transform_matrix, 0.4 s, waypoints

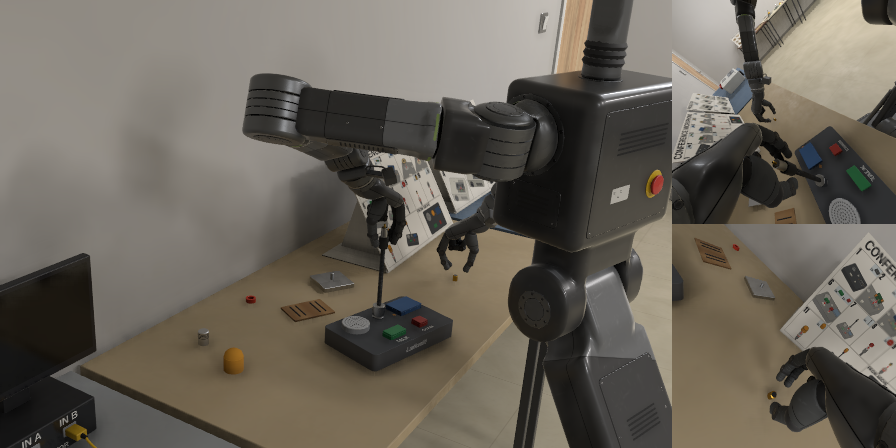R 437 -241 41, -1 0 -100, 90 43 -1, 30, tips 15 25 124, 24 70 125, 6 69 125, -10 41 66, -21 39 59. L 352 104 216, 0 1 -100, -2 100 1, 28, tips 15 -25 124, 24 -68 126, 6 -68 125, -10 -40 66, -21 -39 60. Base. Camera -694 1148 799, 70 -62 -35, -65 -76 5
right matrix: -0.430 0.903 -0.008 0.437 0.903 0.430 -0.004 -0.241 0.000 -0.009 -1.000 0.041; gripper: 0.030; thumb: 0.015 0.025 0.124; index: 0.024 0.070 0.125; middle: 0.006 0.069 0.125; ring: -0.010 0.041 0.066; little: -0.021 0.039 0.059
left matrix: -1.000 -0.019 0.001 0.352 -0.019 1.000 0.007 0.104 -0.001 0.007 -1.000 0.216; gripper: 0.028; thumb: 0.015 -0.025 0.124; index: 0.024 -0.068 0.126; middle: 0.006 -0.068 0.125; ring: -0.010 -0.040 0.066; little: -0.021 -0.039 0.060
base: 0.000 0.000 0.000

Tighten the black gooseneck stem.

right matrix: -0.430 0.903 -0.008 0.437 0.903 0.430 -0.004 -0.242 0.000 -0.009 -1.000 0.041; little: -0.022 0.039 0.059
left matrix: -0.928 -0.373 0.002 0.350 -0.373 0.928 0.009 0.102 -0.005 0.008 -1.000 0.216
